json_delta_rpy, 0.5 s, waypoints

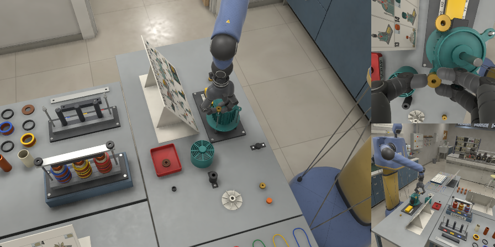R 678 -298 188, -3 0 -100, -100 -9 3, 12, tips 0 -20 159, 15 15 160, -15 14 160. Base. Camera 1033 485 1357, -15 -54 -83, -96 27 0

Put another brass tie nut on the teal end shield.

{"arm": {"position": {"x": -1.1, "y": -0.9, "z": -15.8}, "grip": 0.00, "thumb": {"thumb_x": 0.0, "thumb_y": 4.2, "thumb_z": -1.8}, "index": {"index_x": 0.0, "index_y": -4.7, "index_z": -2.5}, "middle": {"middle_x": 0.0, "middle_y": -2.7, "middle_z": -1.5}}}
